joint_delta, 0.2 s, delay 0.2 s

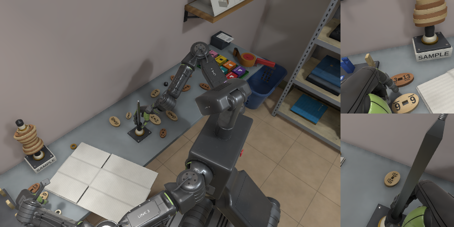R joints -64 146 57 130 49 -61 134, 441 -62 78, 9 37 -92, 97 -26 -1, 22, tips 16 29 124, 24 66 125, 7 66 125, -10 43 56, -22 42 51. L joints 77 63 -78 56 111 -51 -7, 600 470 47, 3 -37 -93, -100 -6 -1, 33, tips 15 -13 124, 15 -80 126, 7 -43 74, -10 -40 66, -21 -39 59. Torso joints 294. Base. Camera -45 650 1123, 27 -61 -74, -88 -47 6

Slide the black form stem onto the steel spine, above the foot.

R492505497496492499505485t499510497i499495499m499493498r500500500l500500500 L500500500500500500500499t500501500i500500500m500500500r500500500l500500500 B500500500
